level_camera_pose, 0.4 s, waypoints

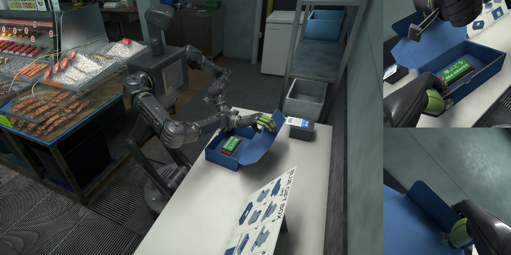R 298 657 811, 72 51 -47, 52 -85 -13, 30, tips 15 24 124, 21 69 126, 4 69 125, -12 70 122, -28 72 110. L 119 809 1035, -17 97 -18, -75 -1 66, 0, tips 15 -38 124, 21 -54 125, 5 -53 124, -12 -50 122, -27 -52 109. Base. Camera 870, -4 60 80, 100 7 0
R574664453572551453552415487030t500500500i500500500m500500500r500500500l500500500 L530702509483597482425499566000t500500500i500500500m500500500r500500500l500500500 B500500500

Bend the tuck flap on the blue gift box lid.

R564655459566562457560422481030i500497500 L530702509483597482425499566035t500517500i500482500m500482501r500480500l499479500
